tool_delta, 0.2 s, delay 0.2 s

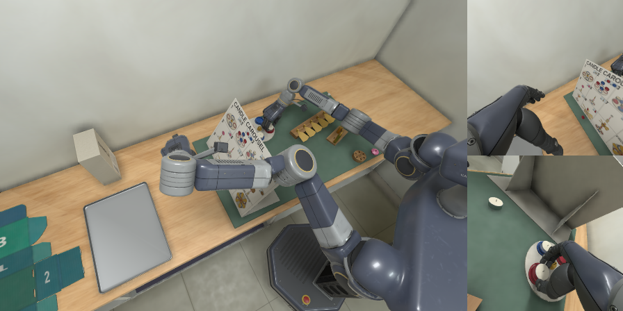R 226 936 735, -1 100 0, -83 -1 -56, 29, tips 15 25 124, 23 69 126, 6 69 125, -10 43 56, -22 41 51. L -101 593 341, 14 97 18, 45 10 -89, 96, tips 15 12 123, 21 -106 124, 4 -106 125, -13 -107 122, -28 -104 102. Base. Camera 981, 3 86 51, 100 -4 0

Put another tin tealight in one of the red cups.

R500500499501500500508t500496500i500505500m500504500r500500501l500500500 L500500500500500500500 B500500500
